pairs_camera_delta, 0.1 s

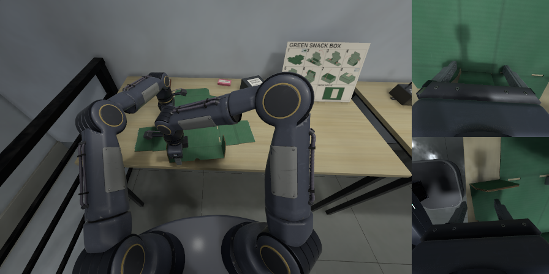R -111 73 667, -1 55 83, -9 -83 55, 64. L -165 -96 835, 13 60 79, 9 78 -61, 110. Base. Head -5 52. Camera 614, 0 -62 -79

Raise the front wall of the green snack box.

R: position x=+0 y=+13 z=+19 rotation rx=+0.0 ry=-0.1 rz=-0.1 | L: position x=+1 y=+12 z=+13 rotation rx=-0.3 ry=+0.2 rz=+0.1 grip=+1 | base forward=+0 left=+0 turn_left=+0.0
